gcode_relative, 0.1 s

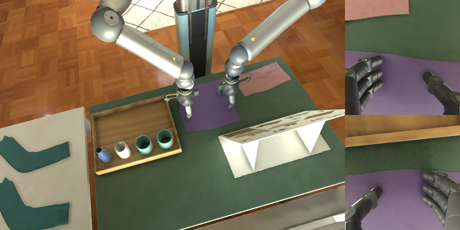R 424 -221 21, -3 -1 -100, -100 3 3, 68, tips 0 -43 145, 23 42 147, 0 42 147, -23 42 147. L 433 -18 20, -2 0 -100, 100 -5 -2, 67, tips 0 43 145, 23 -41 147, 0 -42 147, -23 -41 147. Base. Camera 965 -344 933, -50 5 -87, 26 96 -9

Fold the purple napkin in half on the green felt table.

T1 G91 G1 X0.0 Y0.1 Z-0.5 A0.0 B0.0 C0.0 S68.3
T2 G91 G1 X-0.2 Y-0.2 Z-0.5 A0.0 B0.0 C0.0 S68.0
